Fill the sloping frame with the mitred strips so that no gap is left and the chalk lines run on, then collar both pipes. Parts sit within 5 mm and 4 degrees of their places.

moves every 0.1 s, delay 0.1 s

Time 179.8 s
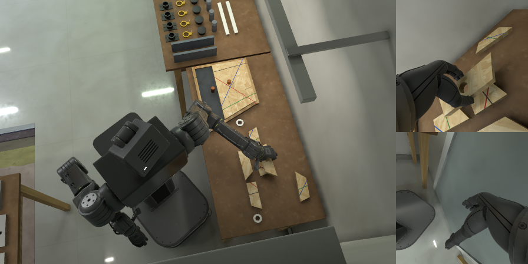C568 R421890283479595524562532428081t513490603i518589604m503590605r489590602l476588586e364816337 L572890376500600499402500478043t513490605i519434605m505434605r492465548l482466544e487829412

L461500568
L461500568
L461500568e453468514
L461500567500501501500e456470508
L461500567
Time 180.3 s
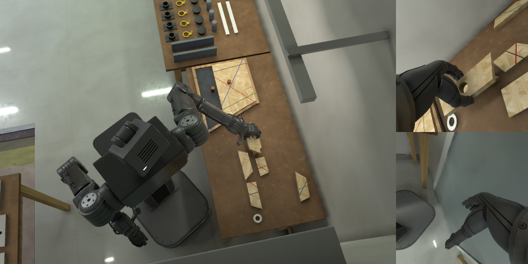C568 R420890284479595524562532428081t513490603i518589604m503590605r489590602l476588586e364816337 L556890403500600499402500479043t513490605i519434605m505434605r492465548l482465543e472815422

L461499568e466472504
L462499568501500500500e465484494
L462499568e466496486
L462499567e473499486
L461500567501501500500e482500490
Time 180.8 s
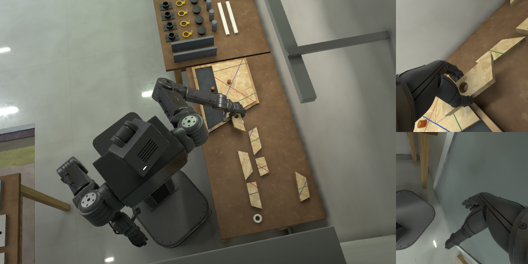C568 R420890284479595524562532428081t513490603i518589604m503590605r489590602l476588586e364816337 L539890433499600499402499480043t513490605i519434605m505434605r492465548l482465543e456806422

L462499568e489506490
L462499568e495518485
L463499566501501499500t502464489r500499499e503522488
L464500560e510518494
L468500554
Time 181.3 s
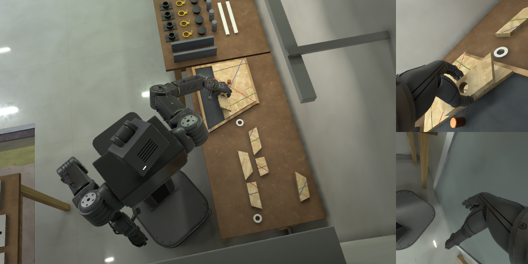C568 R420890284479595524562532428081t513490603i518589604m503590605r489590602l476588586e364816336 L519890465500600500402500481043t513490605i519434605m505434605r492464547l482465543e452811416

L475504544
L482508533501501501500
L490511520
L495511509
L499508502
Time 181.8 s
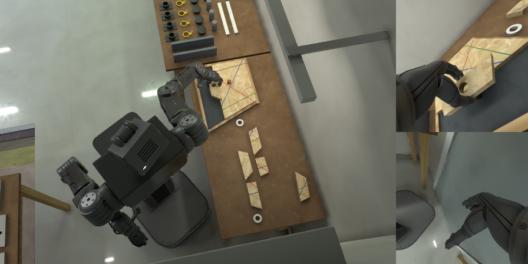C568 R420890284479595524562532428081t513490603i518589604m503590605r489590602l476588586e364816336 L511893479500600500402500482043t513490605i519434605m505434605r492464547l482465543e460814418

hold
hold
hold
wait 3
L500498498
hold
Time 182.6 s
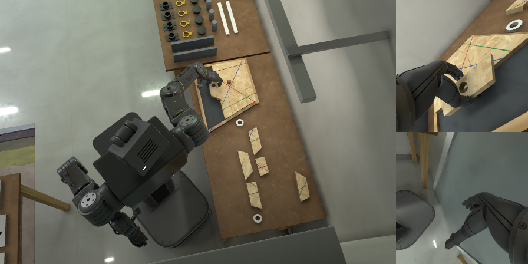C568 R420890284479595524562532428081t513490603i518589604m503590605r489590602l476588586e364816336 L511895479500600500402500482043t513490605i519434605m505434605r492464547l482465543e462815419

hold
L500499498
hold
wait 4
L500499499499500500500
L498499498
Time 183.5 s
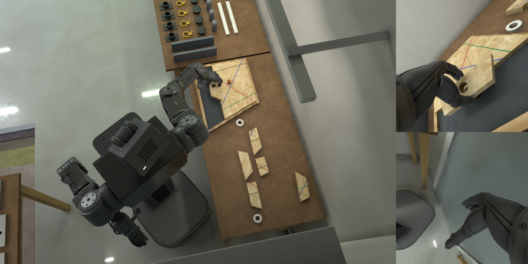C568 R420890284479595524562532428081t513490603i518589604m503590605r489590602l476588586e364816336 L511895479500600500402500482043t513490604i519434605m505434605r492464547l482465543e462815418

L498500498498501500500
L498500498
L500502498
L500504499
L500505499
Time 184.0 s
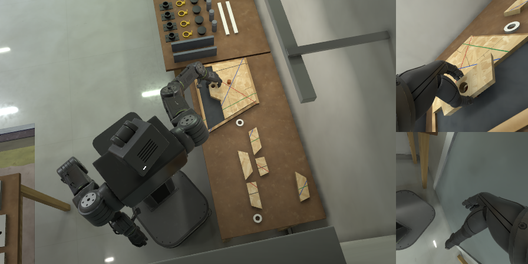C568 R420890284479595524562532428081t513490603i518589604m503590605r489590602l476588586e364816336 L511896479500600498401499483043t513490605i519434605m505434605r492464547l482465543e463816419

L500506499
L500506498
L500506498
L500505499
L500505499
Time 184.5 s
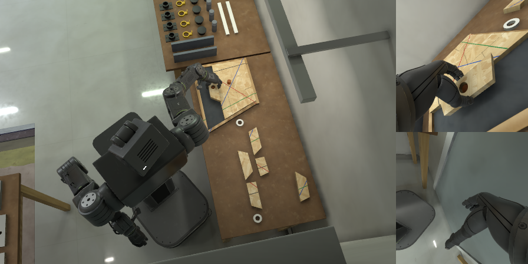C568 R420890284479595524562532428081t513490603i518589604m503590605r489590602l476588586e364816336 L511899479500600498401499483043t513490604i519434605m505434605r492464547l482465543e466817419

L500506499
L500506499
L500506499
L500505498
L500503498t501464489i499519496m500519495
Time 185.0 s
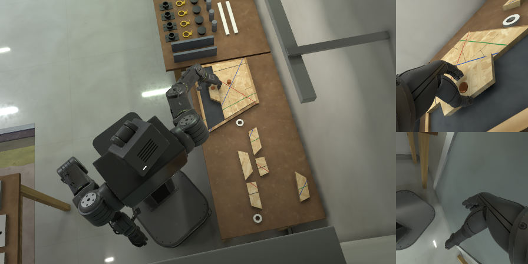C568 R420890284479595524562532428081t513490603i518589604m503590605r489590602l476588586e364816336 L511902479500600498401499483043t513490605i519434605m505434605r492464547l482465543e469819419

L500501499
L501499499
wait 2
Lt502465490i499518496m499518495
L500500499t501482497i500509499m500509498
Lt500501500i499500500m501500500
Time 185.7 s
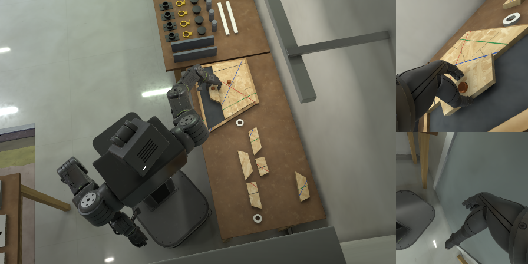C568 R420890284479595524562532428081t513490603i518589604m503590605r489590602l476588586e364816336 L511902479500600498402499483043t512490604i520434605m505434605r492464547l482465543e470819419

Li500499500m500499500
Lt500501500i500498500m500498500
Lt500501500i500497500m500498500
Lt500502500i500496500m500497500
Lt500506500i500492500m500493500r500500501l500500501
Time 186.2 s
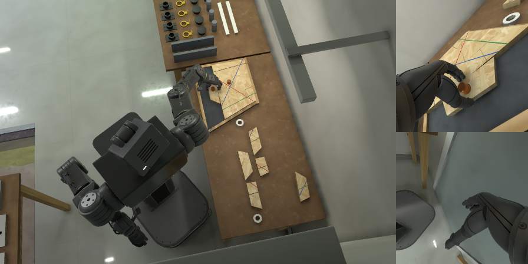C568 R420890284479595524562532428081t513490603i518589604m503590605r489590602l476588586e364816336 L511903479500600498401499483049t512493604i520432605m506432606r492464547l482465543e471819419

Lt501504500i500495500m500495500r500502505l500502505
Lt501502500r500501504l500501503
Lt501499500r500502506l501502503
Ll501501503
L501498497t500502500i500497500m500497500r500501504l501501503
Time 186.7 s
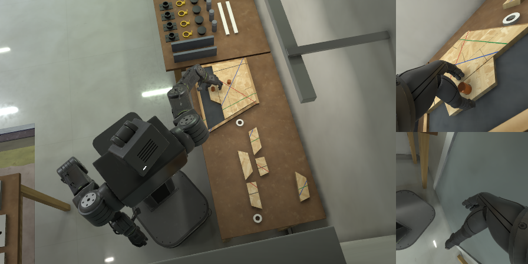C568 R420890284479595524562532428081t513490603i518589604m503590605r489590602l476588586e364816337 L511903479500600498401499483059t513497604i520425605m506426606r492465552l482467546e471819419

L504492491l500500502
L509486482l500500501
L516486467501499500500l500500501
L523489453
L530494440
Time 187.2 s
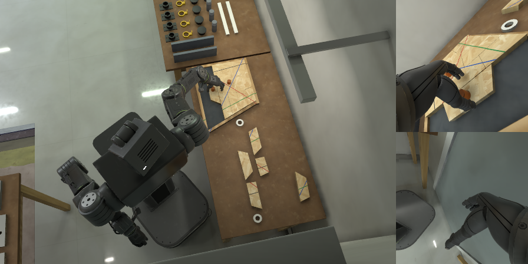C568 R420890284479595524562532428081t513490603i518589604m503590605r489590602l476588586e364816337 L515899472499600499402499482063t512499605i520423606m506423606r492466555l482468550e459817415

L534497433e476491493
L536499430499500499500e484493496
L537500428499499499500e491502492
L538500428e496514485
L538499428e501519483
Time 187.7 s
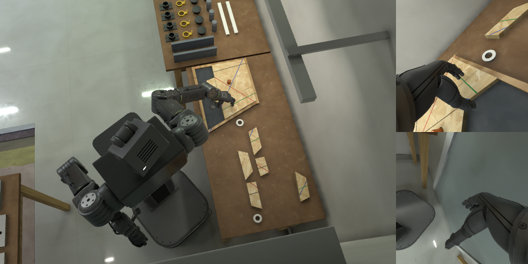C568 R420890284479595524562532428081t513490603i518589604m503590605r489590602l476588586e364816337 L530898444499600499402499481063t512499604i520423606m506423606r492466555l482468550e451817411

L537499429e506520485
L537499430500499499500e510520486
L537499431e515523485
L537499431e519527480
L537499431e523527480
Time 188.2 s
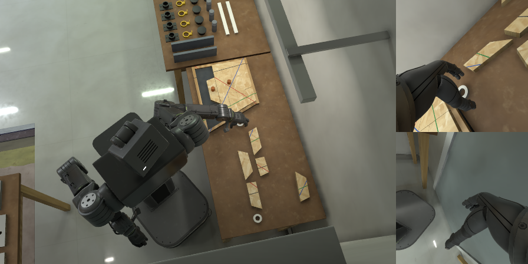C568 R420890283479595524562532428081t513490603i518589604m503590605r489590602l476588586e364816337 L545898417500600499402499480063t512499604i520423606m506423606r492466555l482468550e455825405

L537499430500499500500e529525484
L537499430e537519493
L536499432e544515500
L534499436e548511503
L530500443500499499500e548509502
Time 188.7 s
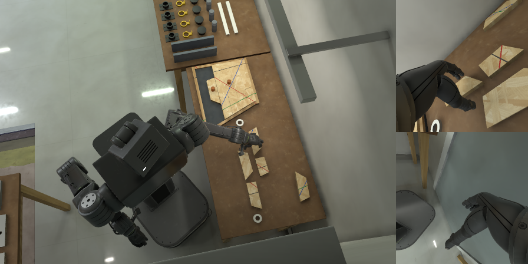C568 R420890283479595524562532428081t513490603i518589604m503590605r489590602l476588586e364816337 L561898387499600500402499479063t512499604i520423605m506423606r492466555l482468550e468835400

L525504454e539510494
L518509465e528511487
L511513477500500500500e518508488
L505514487e512504493
L502510494e507501498
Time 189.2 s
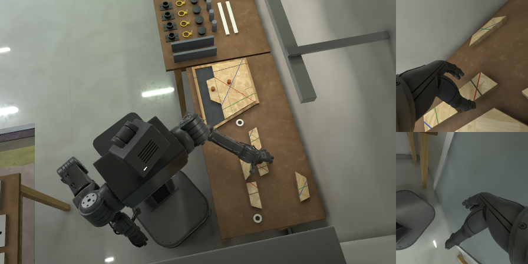C568 R421890283479595524562532428081t513490603i518589604m503590605r489590602l476588586e364816337 L572902367500600500402500478063t512499605i520423605m506423606r492466555l482468550e485840396

hold
hold
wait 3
L499500500
L499500501
hold
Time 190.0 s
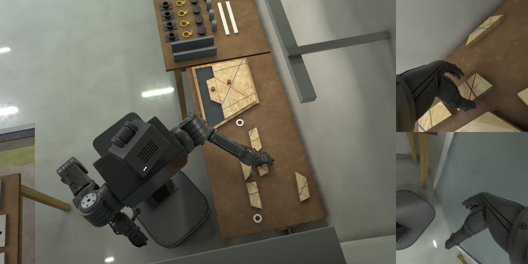C568 R421890283479595524562532428081t513490603i518589604m503590605r489590602l476588586e364816337 L572903366500600500402500478063t512499604i520423605m506423606r492466555l482468550e485840396

L500500500
hold
hold
L500507500t500495500i500504500m499505500
L500513500500500501500
L500516500t500495500i500504500m500505500
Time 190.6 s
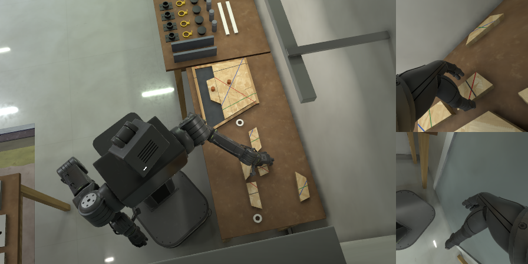C568 R420890283479595524562532428081t513490603i518589604m503590605r489590602l476588586e364816337 L572905367500600500402500478059t513497605i520425606m505426606r492466555l482468550e485840396

L500513499t500495500i500504500m500505500
L500508499t500496500i500504500m500505500
Lt500496500i500504500m500505500
Lt500496500i500504500m500506500
Lt500501500i500505500m500500499
Lt500501500i500505500
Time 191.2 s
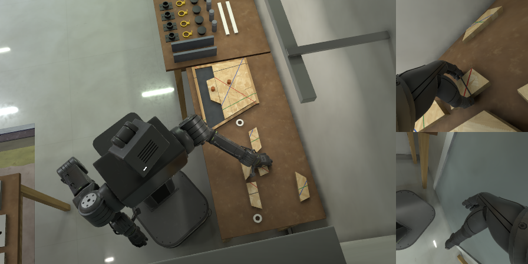C568 R420890283479595524562532428081t513490603i518589604m503590605r489590602l476588586e364816337 L572909367499600500402499478047t513492605i520431606m505432606r492466555l482468550e486841395

Lt500494500i500502500m500504499
Lt501478497i499507499m500511498r500500498l500499499
Lt503466492i499514497m500516496l501500498
Lt503463489i499517496m499518494r500500497
L500498500t503463489i499518496m499520494l501500498
L500487500r500500498l500500498
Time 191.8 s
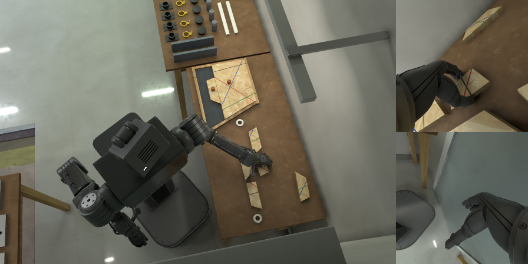C568 R421890283479595524562532428081t513490603i518589604m503590605r489590602l476588586e364816337 L572909367499600500402499478044t513489604i520433605m505433605r492466553l483467548e486841395

L499474500i498519496r500500498l500500498
L499462499r500500498l500500498
L499457499
L500462499i499518496r500500498l500500498
L500471499
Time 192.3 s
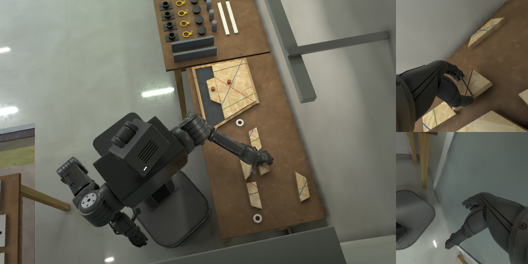C568 R421890283479595524562532428081t513490603i518589604m503590605r489590602l476588586e364816337 L572898367499600500402499478043t513490605i519434605m505434605r492467551l482467546e485839398

L500484499
Lr500499498l500499499
Lt504463488i498519496m500522493
hold
hold
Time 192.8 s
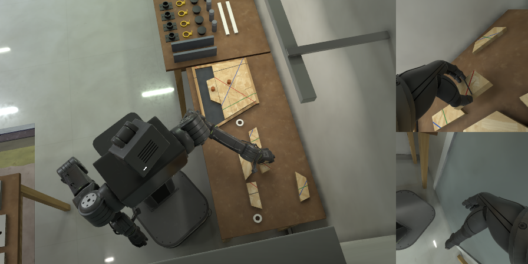C568 R421890283479595524562532428081t513490603i518589604m503590605r489590602l476588586e364816337 L572891367499600500402499478040t512487604i520436605m505434606r492466548l482466544e485838400

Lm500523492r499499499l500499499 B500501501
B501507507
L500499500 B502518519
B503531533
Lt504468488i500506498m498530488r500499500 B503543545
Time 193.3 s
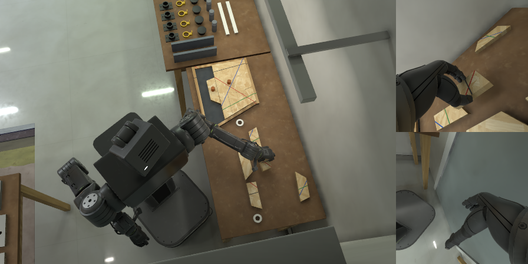C568 R423890284479595524563532430081t513490603i518589604m503590605r489590602l476588586e366816337 L573890371500600500403500476033t513483604i519445604m506431607r491465547l482465543e486838403

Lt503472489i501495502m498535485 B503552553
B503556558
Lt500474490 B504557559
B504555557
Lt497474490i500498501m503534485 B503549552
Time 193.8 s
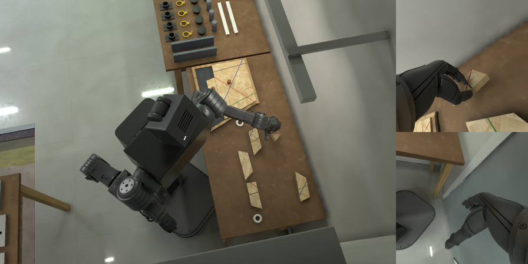C568 R459890303474595519576532444081t513490603i518589604m503590605r489590602l476588586e393816341 L587891419499600500410499456026t517478604i519450603m501429608r491464547l482465543e495837434

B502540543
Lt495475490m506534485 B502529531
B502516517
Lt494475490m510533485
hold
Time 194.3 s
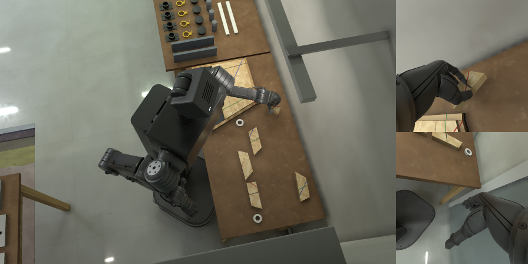C568 R476889316472595515582532454081t513490603i518589604m503590605r489590602l476588586e404816345 L589891446499600499416499446026t517478604i518449603m495431607r491464547l482465543e495837446

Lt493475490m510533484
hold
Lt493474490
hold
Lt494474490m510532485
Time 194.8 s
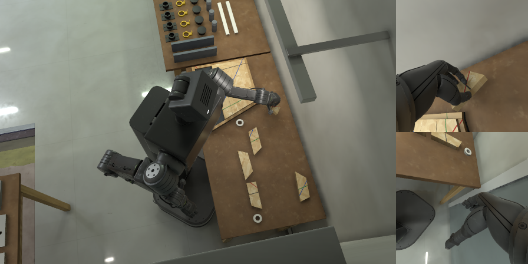C568 R475890314472595516583532454081t513490603i518589604m503590605r489590602l476588586e404816345 L589890445499600500416499446027t513479604i519449603m495431607r491464547l482465543e496837446

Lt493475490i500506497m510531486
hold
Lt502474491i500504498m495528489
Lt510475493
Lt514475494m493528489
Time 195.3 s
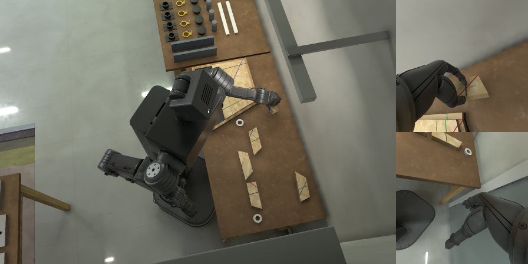C568 R475890315472595516583532454081t513490603i518589604m503590605r489590602l476588586e404816345 L589890445499600500416499446026t499480602i519454601m511430607r491464547l482465543e496837446

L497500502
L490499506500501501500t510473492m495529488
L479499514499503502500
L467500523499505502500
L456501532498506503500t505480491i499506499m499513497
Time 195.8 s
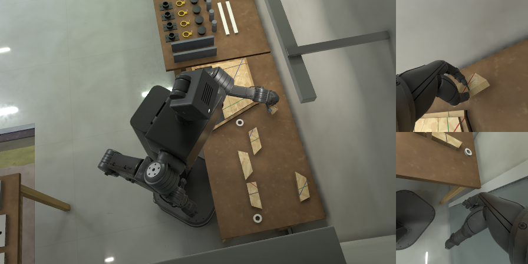C568 R476890315472595516583532454081t513490603i518589604m503590605r489590602l476588586e404816345 L586890447498600499415498447003t511466600i519454601m506448601r491464547l482465543e493836448

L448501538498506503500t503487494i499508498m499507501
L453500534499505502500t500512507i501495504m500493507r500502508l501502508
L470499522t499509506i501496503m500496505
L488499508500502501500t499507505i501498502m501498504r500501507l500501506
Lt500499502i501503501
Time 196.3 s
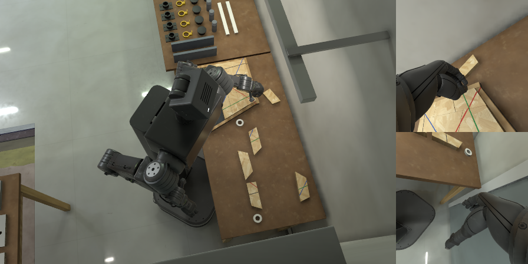C568 R475890315472595516583532454081t513490603i518589604m503590605r489590602l476588586e404816345 L567891461496600498411495454002t513466603i519450605m505452604r492466553l482467548e477822456

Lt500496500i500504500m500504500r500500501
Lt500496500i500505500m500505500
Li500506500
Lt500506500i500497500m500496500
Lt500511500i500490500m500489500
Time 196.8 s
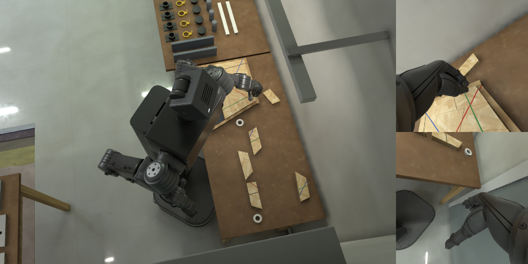C568 R475890315472595516583532454081t513490603i518589604m503590605r489590602l476588586e404816345 L566891461495600497411494455000t513465605i520456606m505456606r492466555l482467550e477821457

Lt500516500i500485500m500484500
Lt500518500i500482500m500482500
Lt500519500i500482500m500482500
Lt500519500i500481500m500482500
hold
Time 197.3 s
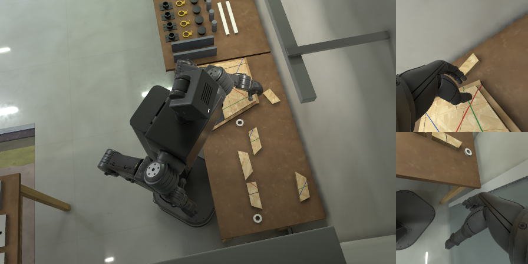C568 R475890315472595516583532454081t513490603i518589604m503590605r489590602l476588586e404816345 L566891461495600497411494455037t513485605i520436606m505435606r492466555l482467550e477822457

Li500493499
hold
hold
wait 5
L501500498
hold
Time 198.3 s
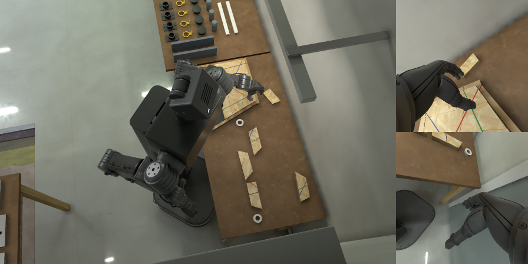C568 R475890315472595516583532454081t513490603i518589604m503590605r489590602l476588586e404816345 L566891461495600497411494455063t512498605i520423605m506423606r492466555l482467550e477822457

hold
hold
L500499499
L500498499
L500497499
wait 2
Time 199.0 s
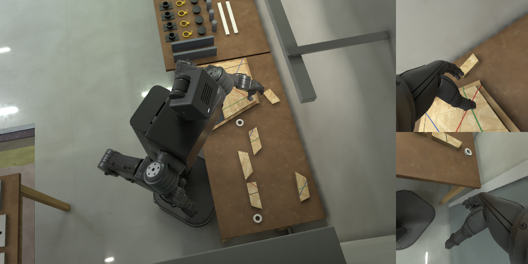C568 R475890315472595516583532454081t513490603i518589604m503590605r489590602l476588586e404816345 L567890461495600497411494455063t512498605i520423605m506423606r492466555l482467550e477821457

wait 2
Lt500501500i499498501m499504499
Lt500505500i497494501m499519492
Lt500509499i494491499m499536475
Lt500510498i494491498m500534462
Lt500508498
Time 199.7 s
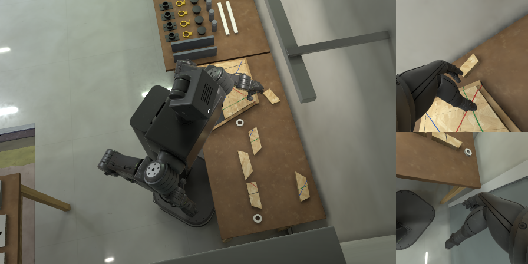C568 R475890315472595516583532454081t513490603i518589604m503590605r489590602l476588586e404816345 L566890461495600497411494455060t512503605i517417606m504444597r492466555l482467550e477821457

Li498497499
Lm501502494
Lm500500496
L502500500t501492502i500503501
L509502505500499499500t500490502i499508502
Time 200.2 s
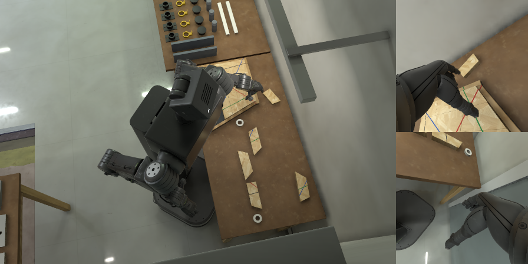C568 R475890315472595516583532454081t513490603i518589604m503590605r489590602l476588586e404816345 L566890461495600497411494455061t512511603i513411604m505464564r492466555l482467550e477821457

L519506511501497499500t500491501i500511501m500500499
L533510519501494498500t500494500i500506500
L543515525502492497500i500504500
L546520527502492497500t500494501i500505501
L543524525502493497500t500499500i500502500
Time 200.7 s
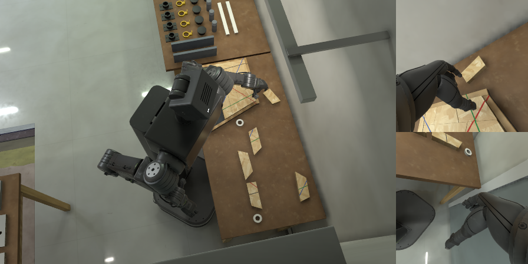C568 R475890315472595516583532454081t513490603i518589604m503590605r489590602l476588586e404816345 L576893467497600498414496450045t513500604i513421605m505463562r492466555l482467550e485826458

L531523518502495497500
L519520511502496498500
L508513504
hold
hold
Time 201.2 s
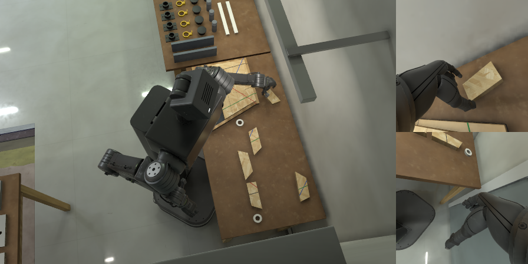C568 R475890315472595516583532454081t513490603i518589604m503590605r489590602l476588586e404816345 L589903475500600500418500443043t513498604i513423605m505464562r492466555l482467550e499833455

hold
hold
L500507499t500498500i500504500
L499514499499501500500t500496500i500506500
L499517499t500496500i500506500
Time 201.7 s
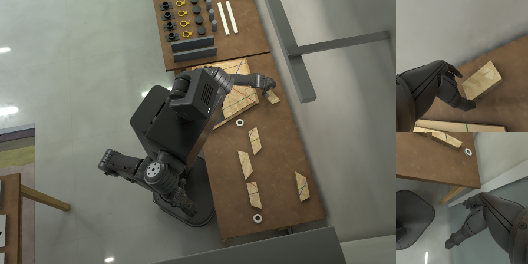C568 R475890315472595516583532454081t513490603i518589604m503590605r489590602l476588586e404816345 L588904475500600500418500443041t513498604i513425605m505464562r492466555l482467550e499833455

L500514500t500496500i500506500
Lt500496500i500505500
L500503499t500496500i500505500
Lt500496500i500505500
Lt500499500i500502500
Lt500495500i500506500m500500499r500500499l500500499
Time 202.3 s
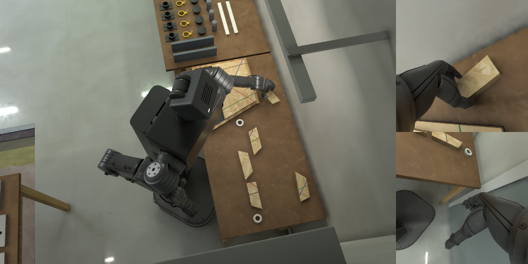C568 R475890315472595516583532454081t513490603i518589604m503590605r489590602l476588586e404816345 L588909475500600499417500444032t513492604i513433605m505464562r492466555l482467550e501834454

Lt500490500i501511499m500500497r500500497l501500498
Lt500488499i501512498
Lt500487499i501513498m500500497l501500498
Lm500500497r500500498l501500498
Lr500500498
Lm501500497r500500498l500500498
Lt501488499i502511499r500500498l500500498
L500497499497500498500t500491499i501509499m500500498r500500498
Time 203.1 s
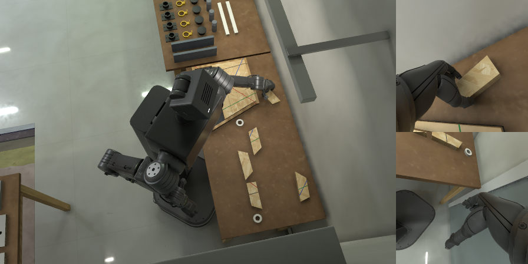C568 R475890315472595516583532454081t513490603i518589604m503590605r489590602l476588586e404816345 L588909475500600499417499444030t513491605i512434605m505463556r492466551l483467546e501834454

L500494499494500496500t500492499i501508499m500500498r500500498l500499498
L500489499492500495500t500493499i500507499m500499499r500499499l500499499
L501485498492500494500t501494500
L503481496492500494500i501506500m500500501r500498500
L504478493491500494500t501495500i501505500m500500502r500499501l500500501
